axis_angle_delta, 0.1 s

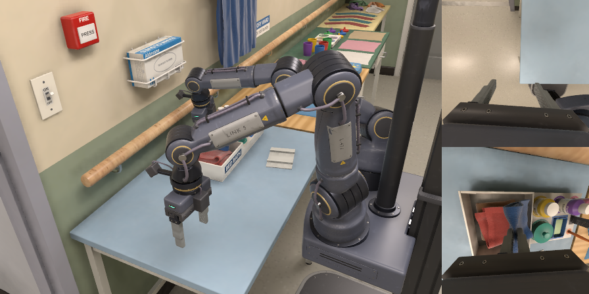R 645 -68 149, 5 -25 -97, 19 -95 26, 8. L 312 481 220, 0 0 -100, 0 -100 0, 81. Base. Camera -128 1002 830, 48 -72 -50, -84 -53 -4

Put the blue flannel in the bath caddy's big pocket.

right position: -0.1 1.4 -1.0; rotation: 0.85 0.19 -0.49 1.1; gripper: 0.5
left rotation: 0.23 -0.97 -0.05 0.1
